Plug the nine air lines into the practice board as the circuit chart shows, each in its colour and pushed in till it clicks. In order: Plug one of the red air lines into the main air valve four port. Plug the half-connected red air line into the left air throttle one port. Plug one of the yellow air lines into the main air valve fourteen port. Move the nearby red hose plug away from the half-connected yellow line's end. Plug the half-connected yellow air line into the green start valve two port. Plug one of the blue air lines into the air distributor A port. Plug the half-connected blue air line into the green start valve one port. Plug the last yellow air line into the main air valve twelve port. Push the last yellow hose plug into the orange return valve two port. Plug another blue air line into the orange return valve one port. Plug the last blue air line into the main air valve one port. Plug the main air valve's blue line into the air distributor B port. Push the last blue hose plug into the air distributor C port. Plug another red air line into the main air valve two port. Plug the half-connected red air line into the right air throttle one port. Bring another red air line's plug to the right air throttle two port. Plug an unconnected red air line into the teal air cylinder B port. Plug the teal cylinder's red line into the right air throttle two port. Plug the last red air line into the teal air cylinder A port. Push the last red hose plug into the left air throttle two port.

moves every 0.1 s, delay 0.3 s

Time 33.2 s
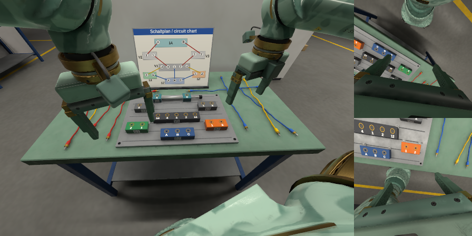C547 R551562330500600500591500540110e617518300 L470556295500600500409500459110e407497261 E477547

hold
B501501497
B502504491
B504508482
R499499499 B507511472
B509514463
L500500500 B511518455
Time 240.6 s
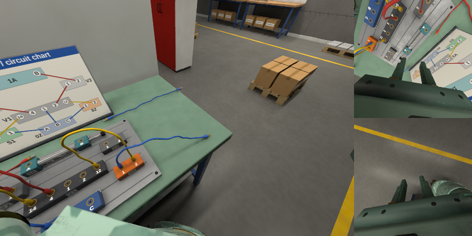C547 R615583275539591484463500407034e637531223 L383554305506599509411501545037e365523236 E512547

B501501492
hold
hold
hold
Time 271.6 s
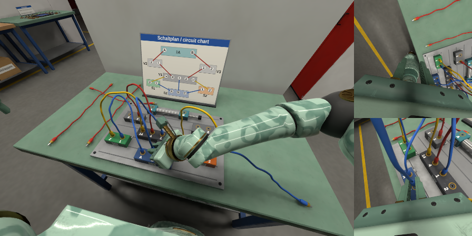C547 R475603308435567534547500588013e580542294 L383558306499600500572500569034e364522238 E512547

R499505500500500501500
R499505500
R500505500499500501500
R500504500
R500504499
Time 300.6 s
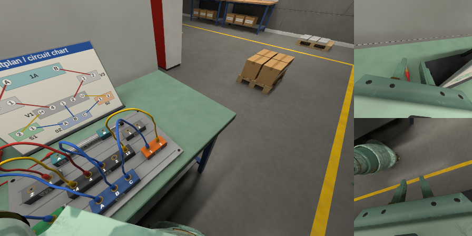C547 R611582277500600500580500560034e637537209 L316606314478564573595499531034e365536223 E512547

Le500500500
hold
hold
L500500500500500500507
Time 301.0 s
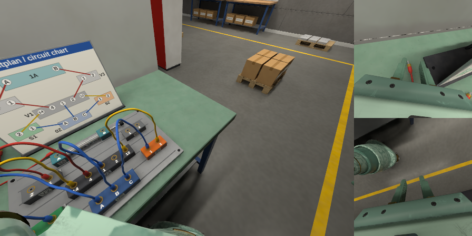C547 R611582277500600500580500560034e637537209 L316608312479568571596500529034e365536224 E512547

hold
hold
hold
hold
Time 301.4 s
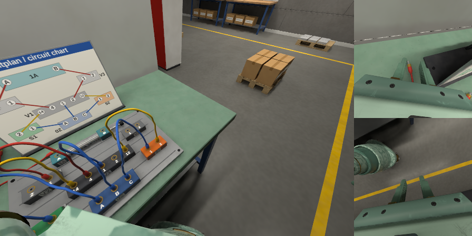C547 R611582277500600500580500560034e637537209 L316608312479568571596500529041e365536224 E512547

hold
L500510499501501501500
L500521498502502501500
L499525499
L500522499501501500500
L501512499
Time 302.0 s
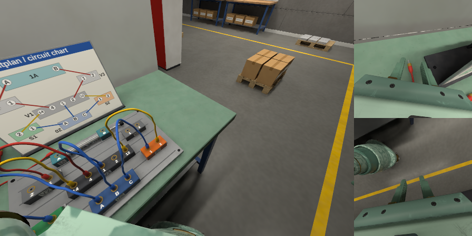C547 R611582277500600500580500560034e637537209 L316613312479566572596500527041e365541223 E512547

L500503499
hold
L500500500
hold
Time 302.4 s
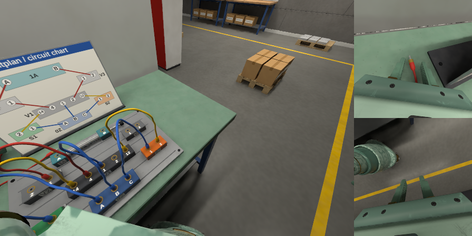C547 R611582277500600500580500560034e637537209 L316619312480566573596500526041e365547223 E512547

L500502500
L500503500
L500504500
L500505500
L500504499
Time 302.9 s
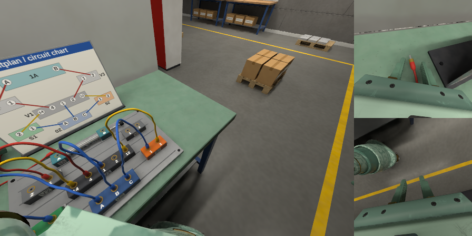C547 R611582277500600500580500560034e637537209 L316620312480566573596500526041e366548224 E512547

L500504499
L500504499
L500500500
hold
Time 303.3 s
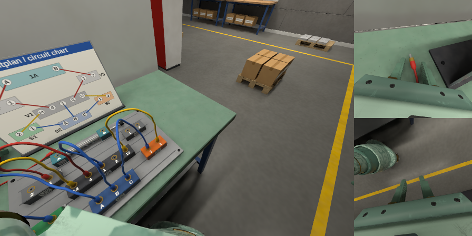C547 R611582277500600500580500560034e637537210 L316622312480565573596500526041e366550224 E512547

hold
hold
hold
hold
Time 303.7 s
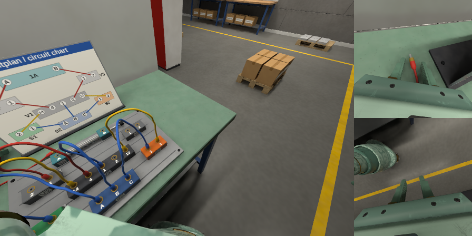C547 R611582277500600500580500560034e637537209 L316622312480566573596500526040e366549224 E512547

L500500499500500500460
hold
hold
L500500500
hold
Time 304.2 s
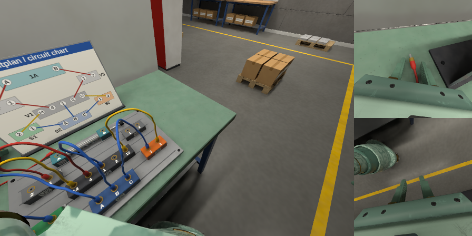C547 R611582277500600500580500560034e637537209 L316622312480565573596500526013e366549224 E512547

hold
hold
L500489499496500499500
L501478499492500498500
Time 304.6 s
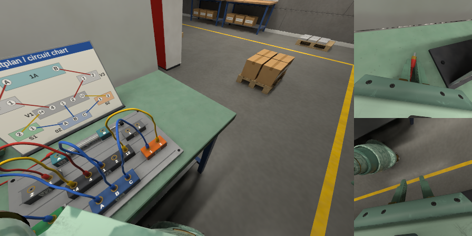C547 R611582277500600500580500560034e637537209 L316622312480566573596500526012e366549224 E512547

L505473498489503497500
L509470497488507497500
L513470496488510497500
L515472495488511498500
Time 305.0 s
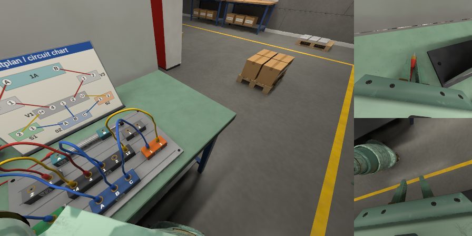C547 R611582277500600500580500560034e637537209 L316614311483574566597500525014e364536227 E512547

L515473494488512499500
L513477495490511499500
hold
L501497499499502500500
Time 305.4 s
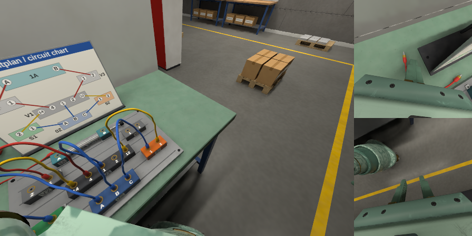C547 R611582277500600500580500560034e637537209 L322601309495585552600501509000e365523229 E512547

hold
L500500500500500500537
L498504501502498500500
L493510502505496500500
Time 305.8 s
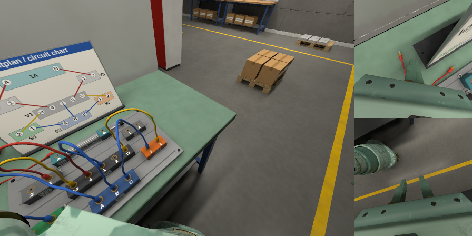C547 R611582277500600500580500560034e637537209 L324598308498588548600501503000e366521230 E512547

L488515504509493501500
L485519505511491501500
L485521505511491501500
L484521505512490502500
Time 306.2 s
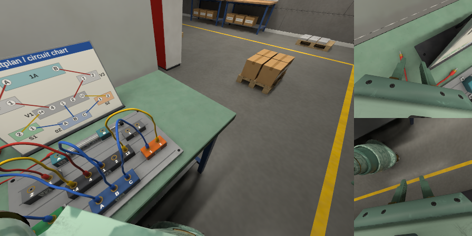C547 R611582277500600500580500560034e637537209 L321602310494584555600501509037e365525229 E512547

L485518504511491503500
L488515503508493502500
L492510501505495501500
hold
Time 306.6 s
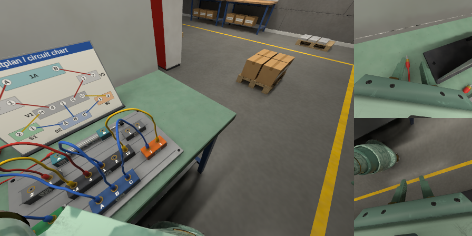C547 R611582277500600500580500560034e637537209 L315611312484573567597500523037e364536227 E512547

hold
hold
hold
L500500500
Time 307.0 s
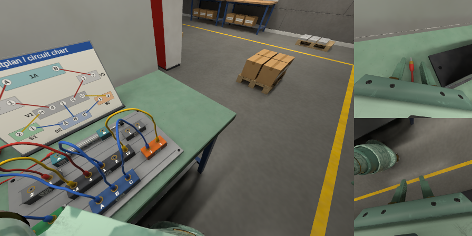C547 R611582277500600500580500560034e637537209 L313614312480569569596500528037e364540227 E512547

L500502500
L500504500501500501500
L501505500
L501505500
L500505500
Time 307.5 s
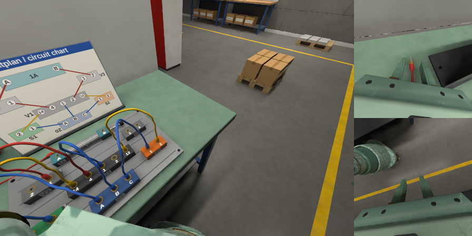C547 R611582277500600500580500560034e637537209 L313615312480569569596500528037e364541227 E512547

L500505500
L501505500
L501505500
L500505500
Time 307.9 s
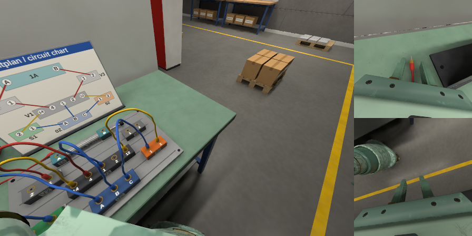C547 R611582277500600500580500560034e637537209 L313617312480569570596500528037e364543227 E512547

L499505499
L500505499
L500505500
L500505500
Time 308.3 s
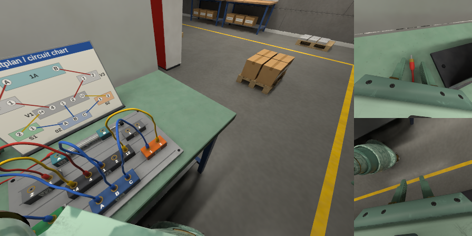C547 R611582277500600500580500560034e637537209 L313620313480569570596500527037e364545228 E512547

L500505500
L500505500
L500500500
hold
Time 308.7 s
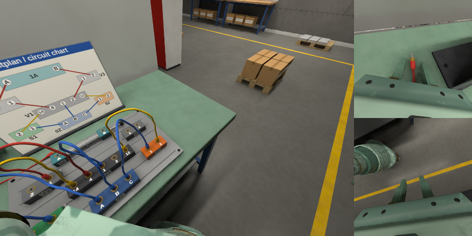C547 R611582277500600500580500560034e637537209 L313622313480569570596500527037e364546228 E512547

hold
hold
hold
hold
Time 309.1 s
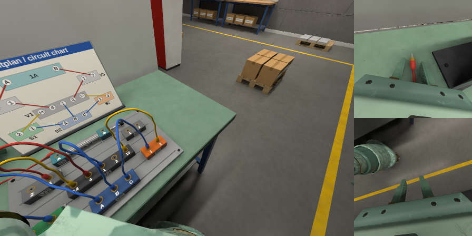C547 R611582277500600500580500560034e637537209 L313622312480569570596500527037e364546228 E512547

L500500500500500500463
hold
hold
hold
hold
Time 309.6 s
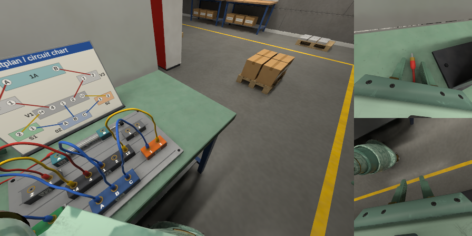C547 R611582277500600500580500560034e637537209 L313622313480569570596500527014e364546228 E512547

hold
L499489499497500499500
L500478498494500498500
L506472498491503497500
L510469497489506497500
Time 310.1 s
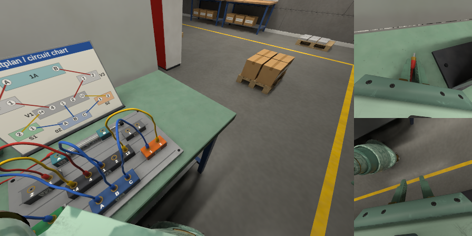C547 R611582277500600500580500560034e637537209 L313621312480569569596500528013e364543228 E512547

L513470496488509497500
L516472495488512498500
L516472494488513498500
L516472493487513498500
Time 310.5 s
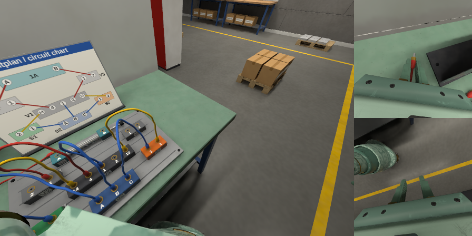C547 R611582277500600500580500560034e637537209 L316608311487579559598500522013e364528231 E512547

L517472493487513499500
L516472493488514500500
L515472493488514501500
L515472492488513501500
